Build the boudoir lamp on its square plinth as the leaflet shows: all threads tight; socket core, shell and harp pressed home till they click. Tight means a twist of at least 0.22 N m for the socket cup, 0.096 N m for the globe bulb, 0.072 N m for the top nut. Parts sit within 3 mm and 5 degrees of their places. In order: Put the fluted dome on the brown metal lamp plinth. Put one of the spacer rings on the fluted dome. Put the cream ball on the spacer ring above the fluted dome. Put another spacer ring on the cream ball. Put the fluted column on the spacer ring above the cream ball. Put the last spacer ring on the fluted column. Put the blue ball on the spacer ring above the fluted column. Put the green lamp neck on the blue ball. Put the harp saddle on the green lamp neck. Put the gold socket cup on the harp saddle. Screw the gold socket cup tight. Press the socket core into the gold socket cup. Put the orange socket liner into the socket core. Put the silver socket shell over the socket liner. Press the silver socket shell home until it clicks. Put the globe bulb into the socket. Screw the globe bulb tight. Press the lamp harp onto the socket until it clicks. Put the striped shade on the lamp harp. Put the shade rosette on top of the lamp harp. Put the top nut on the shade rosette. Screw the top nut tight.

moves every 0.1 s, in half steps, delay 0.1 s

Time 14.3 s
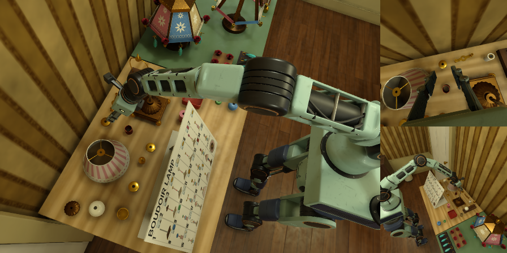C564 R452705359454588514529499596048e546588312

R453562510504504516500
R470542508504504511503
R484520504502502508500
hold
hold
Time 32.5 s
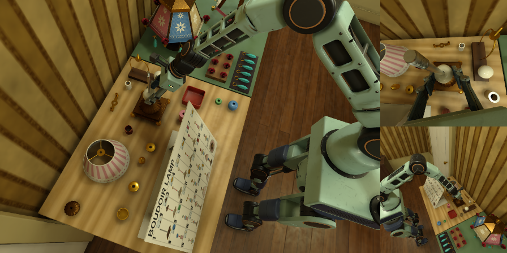C564 R486704380450587503506500600050e568573352

hold
hold
hold
R498500501500500500512
hold
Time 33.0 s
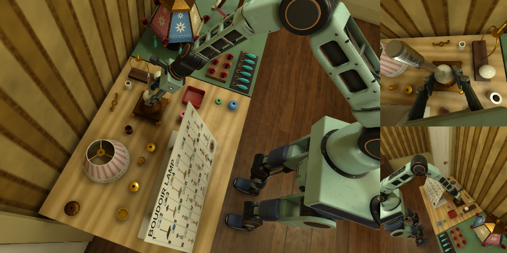C564 R486705380450587503506500600050e567573352

hold
R502498499
R504490500
R509474500
R517456497500502496500
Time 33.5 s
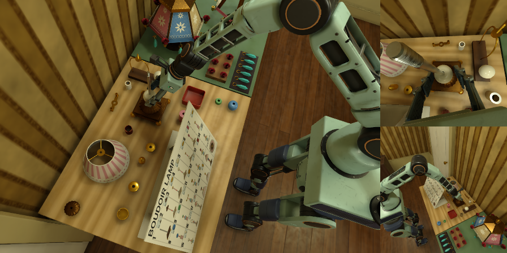C564 R487704380450587503506500600062e568571351

R525438495500508491500
R526438490498516485497
R525448488497524479500
R518464483495528475500
R512472480495528475500
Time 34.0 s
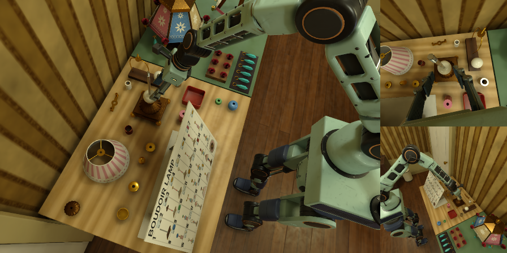C564 R493690378460591507517500599059e565562332

R507482475495530475500
R501492469494532478500
R493502463494532481497
R486512459493530483500
R481524453493532483496
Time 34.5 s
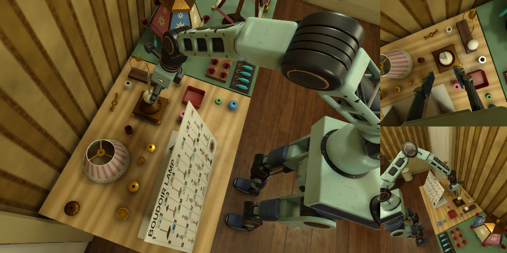C564 R493686369483598509547500588057e555569309

R476534449492532486500e468558463
R473544444491534489500e470560467
R477552439492534491500e474558474
R483562436493534492500e478556473
R490572432493534495497e483552473
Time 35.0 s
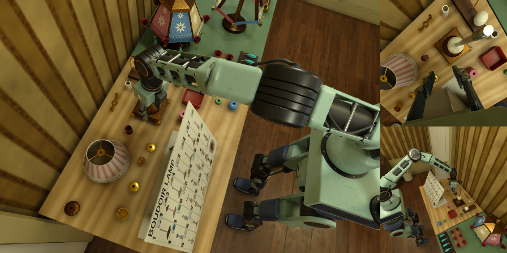C564 R487696356496600505570499572055e548582302

R498572432495532498496e487544468
R505570435496530497500
R508560445497524499500
R509546463498516501500
R509526479498510501500
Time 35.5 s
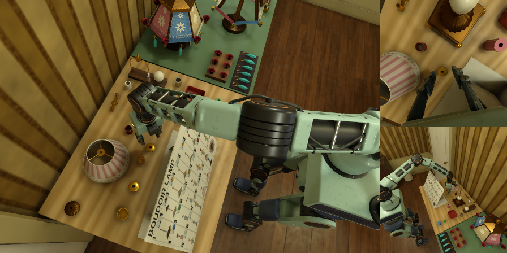C564 R487716337500600500588500547051e544595293

R504510491
hold
hold
hold
R496518500
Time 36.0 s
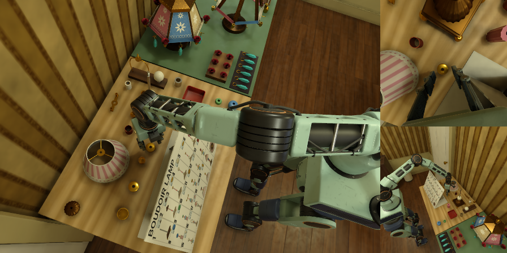C564 R488718335500600500589500545051e544595292

R493536499
R495538498
R498530501
R498516501
hold
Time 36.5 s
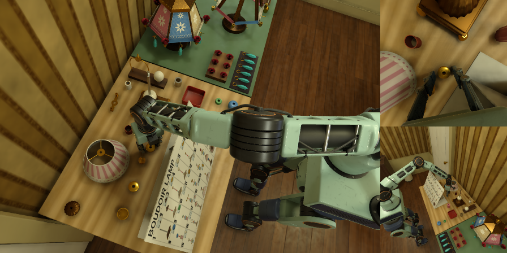C564 R487726335500600500589500545051e543602294

hold
R500500500500500500481
R500500500
hold
hold
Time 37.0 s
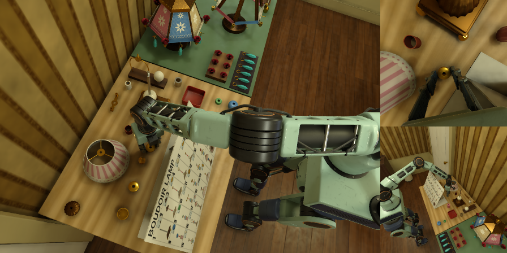C564 R487726335500600500589500545037e543601294

hold
hold
R500500500500500500494
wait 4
R500480500
R499458503500498500500
R498434513500492500500
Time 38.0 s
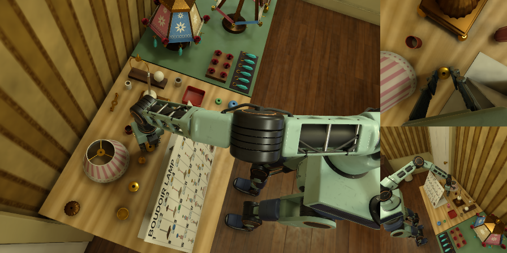C564 R486722335500600500589500545037e543598294

R496416525499484498500e511452508
R496406534498478497500e512452516
R498404540499476498500e513450523
R499402544499474498500e516450525
R502402545499472498500e520450528
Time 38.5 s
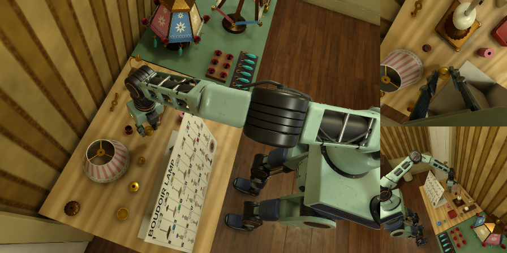C564 R486699343500600499580500560037e546587297

R504400548500472500500e520452528
R506404547500472500500e519456526
R505404550500470500500e519460530
R502406552500470500500
R500412557500472500500
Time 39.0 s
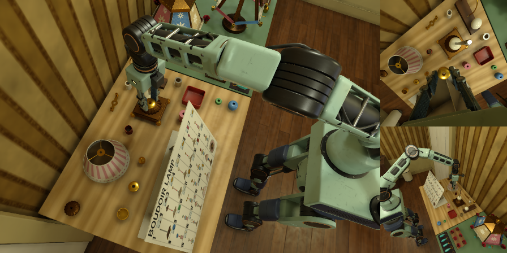C564 R487669358500600500557500582037e553572307

R498418565500470500500
R493430573500470500500
R490444577500472500500
R491466565501478502500
R492482546501486502500
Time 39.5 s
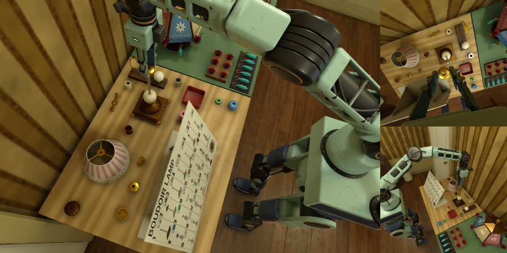C564 R485652377501600500534500594037e554573323

R494492522
R497498506500498500500
hold
hold
R499516498
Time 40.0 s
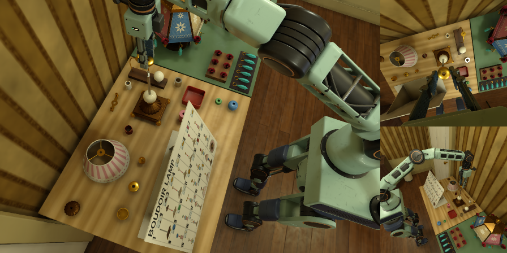C564 R485651380500600500532500595037e554575326

R497536499
R496550497
R496552497e488520491
R499546498
R500540500
